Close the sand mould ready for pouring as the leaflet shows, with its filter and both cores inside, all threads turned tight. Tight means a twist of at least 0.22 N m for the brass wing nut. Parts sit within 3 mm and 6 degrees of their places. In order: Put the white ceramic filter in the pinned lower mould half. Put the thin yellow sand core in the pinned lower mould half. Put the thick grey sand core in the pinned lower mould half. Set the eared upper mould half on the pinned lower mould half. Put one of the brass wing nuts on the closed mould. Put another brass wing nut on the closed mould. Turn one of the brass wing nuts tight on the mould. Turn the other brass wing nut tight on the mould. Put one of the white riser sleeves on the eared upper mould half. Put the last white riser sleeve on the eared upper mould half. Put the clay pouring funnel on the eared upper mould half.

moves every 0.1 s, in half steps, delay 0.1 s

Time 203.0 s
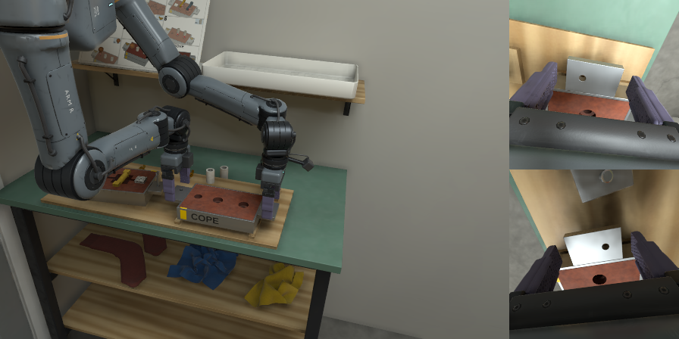C528 R449646481500600500524500597094e420582396 L517646464500600500476500403094e450567508

R500524500 L500524500
R499522501 L501520501
R499516501 L500516503
R500510500 L499508501
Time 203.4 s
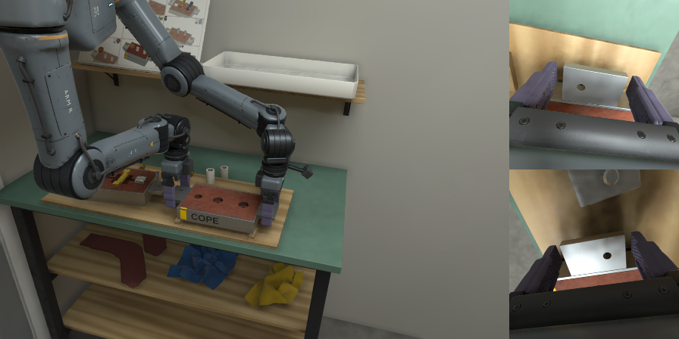C528 R449650481500600500524500597094e419582396 L517650464500600500476500403094e451566509

hold
hold
R500498500499500501460 L500500500500500500460
R500500500499500501460 L501500501500500500460
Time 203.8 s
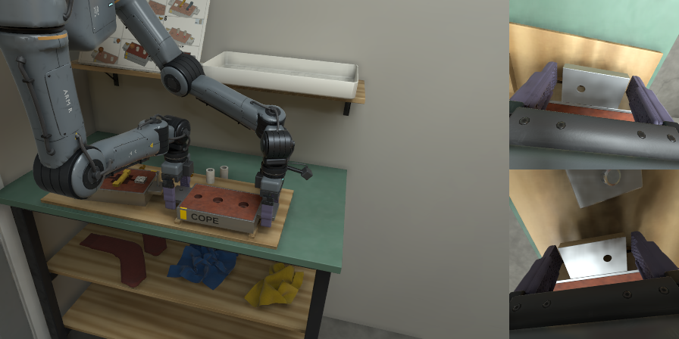C528 R449651481500600500524500597094e419582397 L517651464500600500476499403094e451566509

R500500500500500500460 L501500501500500500460
hold
R499500499500500500460
R500500500500500500490 L500500500500500500460
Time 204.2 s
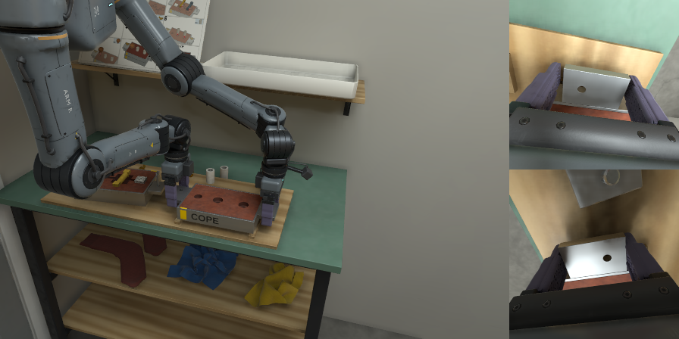C528 R449651481500600500524500597074e419582397 L517651464500600499476499403074e451566509

R500500500500500500490 L499500501501498499460
R500500500500500500490 L500500500501500499490
L500500500501500501490
L500500500501500501490
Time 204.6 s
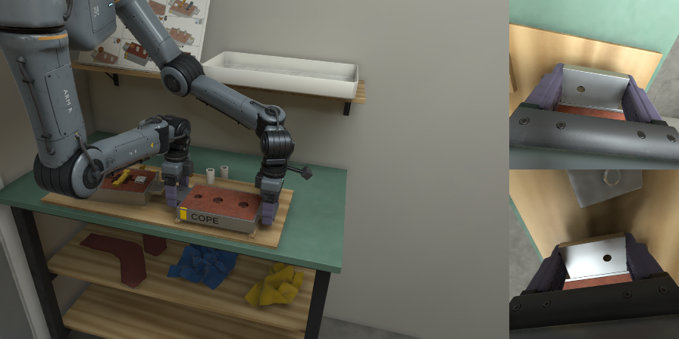C528 R449651481500600500524500597074e419582397 L517651464500600500476500403074e451566509

hold
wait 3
R500484500 L500486500
R499472499 L499472501500498500500
R496470493500496500500 L499470501501496499500
